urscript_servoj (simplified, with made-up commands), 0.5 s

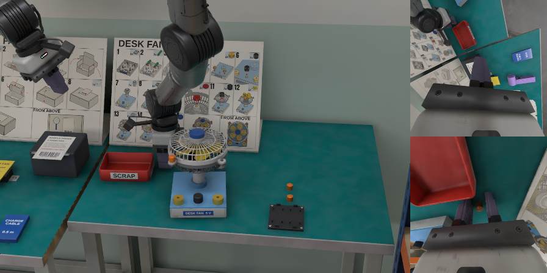R joints 13 -5 -91 42 18 -49 -60, 178 45 16, 0 0 -100, 67 75 0, 28. L joints -28 27 -93 119 -51 -86 13, -90 32 313, 36 -12 -93, -92 -21 -33, 0. Torso joints 730. Base. Camera -536 -1153 873, 50 71 -49, 81 -59 -3
right: servoj([0.2352, -0.0827, -1.5908, 0.7407, 0.3227, -0.8473, -1.0403])
right: rq_move(179)
left: servoj([-0.4968, 0.4782, -1.6289, 2.0787, -0.8954, -1.5047, 0.2229])
left: rq_move(255)
set_torso([0.730])
set_base([0.000, 0.000, 0.0000])

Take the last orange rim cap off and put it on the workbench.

right: servoj([0.2530, 0.0269, -1.5898, 1.0313, 0.3002, -1.0226, -0.9736])
set_base([0.000, 0.000, -0.0004])
